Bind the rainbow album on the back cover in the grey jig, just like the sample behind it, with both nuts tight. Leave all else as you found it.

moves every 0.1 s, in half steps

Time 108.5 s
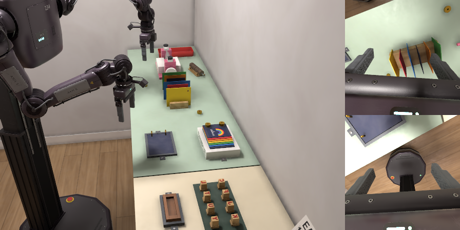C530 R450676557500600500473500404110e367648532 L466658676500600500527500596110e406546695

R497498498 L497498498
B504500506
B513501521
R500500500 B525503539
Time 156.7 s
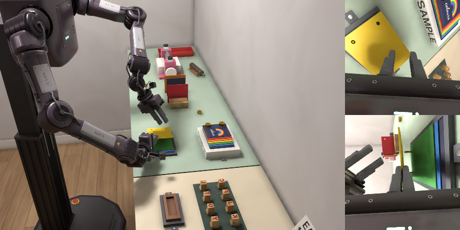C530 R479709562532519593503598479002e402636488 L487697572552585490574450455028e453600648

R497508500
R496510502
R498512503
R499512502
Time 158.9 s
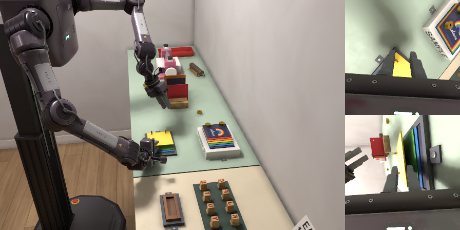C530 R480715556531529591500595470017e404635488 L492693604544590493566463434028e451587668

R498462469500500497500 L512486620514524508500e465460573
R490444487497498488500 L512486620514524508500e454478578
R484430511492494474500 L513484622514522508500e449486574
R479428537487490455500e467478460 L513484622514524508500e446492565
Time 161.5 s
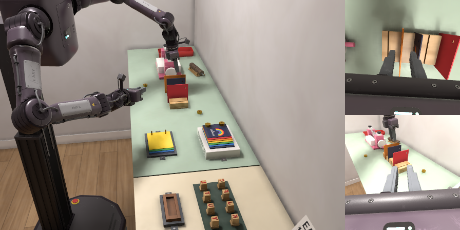C530 R464664592546518587589486456017e391627472 L504689701517599502511500401028e428580698

hold
hold
hold
R497498498500500500511 L497510498
L497522498
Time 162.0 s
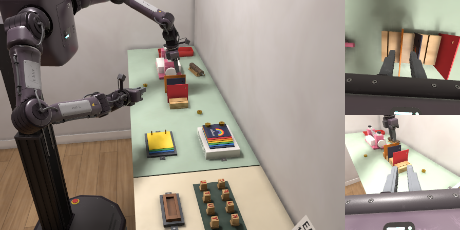C530 R464664592546518587589486456017e391627472 L504690701517599502511500401028e428580698

L497536498
L498542499
L497538498
L497526498
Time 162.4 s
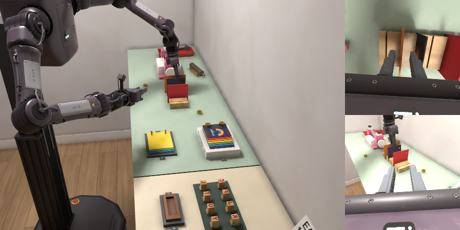C530 R464664591546518587589486456028e391627472 L504699701517599502511500401028e431585695

L498512496
hold
hold
hold
L498498499500500500472
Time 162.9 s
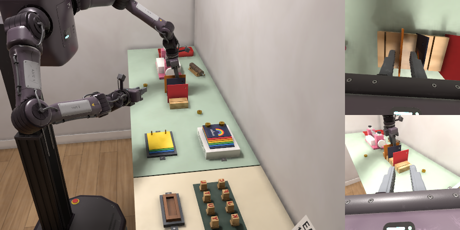C530 R464664591546518587589486456028e391627472 L504701700517599502511500401028e431586695

hold
L497498498
hold
hold
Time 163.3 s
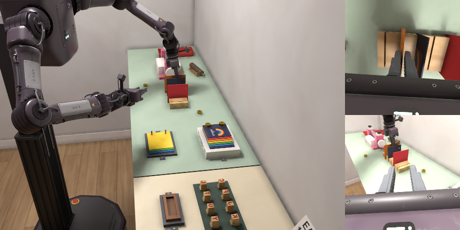C530 R464664591546518587589486456028e391627472 L504701701517599502511500401003e431586694

hold
L498492496
L498482496
L498462496
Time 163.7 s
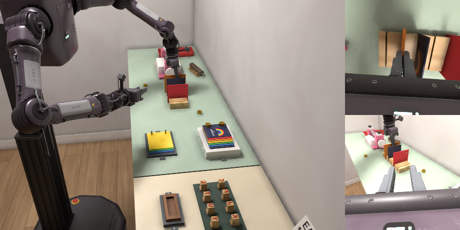C530 R464664592546518587589486456028e391627472 L504700701517599502511500401002e431585695

L496438495
L496414495
L497392498e477452520
L493390490499496502500e478454516
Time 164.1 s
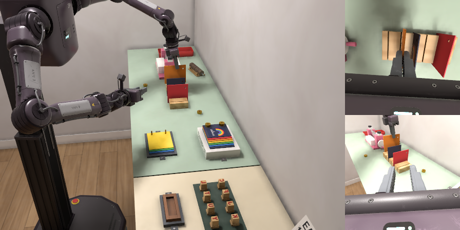C530 R464664591546518587589486456028e390627471 L504682700518598502511500401002e426577700

L486402469495490504500e483464510
L477430440487480508500e491478506
L468462406477468510500e497492500
L462486384474462515500
